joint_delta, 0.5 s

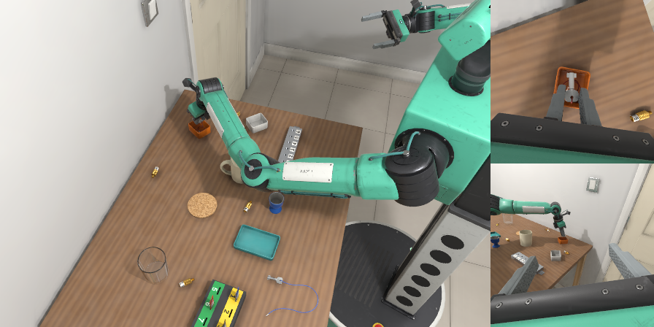R joints 73 117 -93 131 15 33 -137, 405 -397 320, 69 72 -9, 70 -63 33, 110. L joints 63 11 -54 55 -136 75 18, 823 102 73, 36 -9 -93, -27 -96 -1, 21. Torso joints 655. Base. Camera 89 936 1162, 34 -53 -78, -84 -54 0

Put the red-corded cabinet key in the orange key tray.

L494503499505499495503479 B500500500
